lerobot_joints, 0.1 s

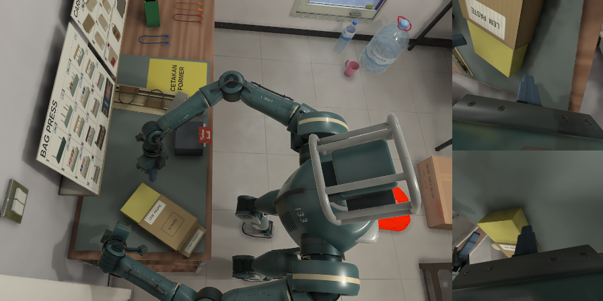R joints 86 29 -101 69 -65 60 -117, 566 -100 75, 0 45 -90, -54 -75 -38, 0. L joints 68 17 -63 45 90 -69 0, 645 91 71, 14 -54 -83, 35 81 -47, 0. Torso joints 384. Base. Camera 409 281 1259, -8 -40 -91, -99 -8 12
{"right_j1.pos": 85.5, "right_j2.pos": 29.2, "right_j3.pos": -101.5, "right_j4.pos": 68.5, "right_j5.pos": -65.4, "right_j6.pos": 60.4, "right_j7.pos": -116.5, "right_grip.pos": 0, "left_j1.pos": 68.5, "left_j2.pos": 17.5, "left_j3.pos": -62.9, "left_j4.pos": 45.4, "left_j5.pos": 89.5, "left_j6.pos": -69.3, "left_j7.pos": -0.3, "left_grip.pos": 0, "t1.pos": 384.3, "forward.pos": 0.0, "left.pos": 0.0, "turn_left.pos": 0.0}

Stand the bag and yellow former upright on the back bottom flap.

{"right_j1.pos": 84.3, "right_j2.pos": 26.3, "right_j3.pos": -100.2, "right_j4.pos": 61.9, "right_j5.pos": -62.5, "right_j6.pos": 65.1, "right_j7.pos": -121.1, "right_grip.pos": 0, "left_j1.pos": 70.5, "left_j2.pos": 13.3, "left_j3.pos": -64.2, "left_j4.pos": 40.4, "left_j5.pos": 87.9, "left_j6.pos": -70.1, "left_j7.pos": -5.9, "left_grip.pos": 0, "t1.pos": 384.3, "forward.pos": 0.2, "left.pos": 0.0, "turn_left.pos": 0.0}
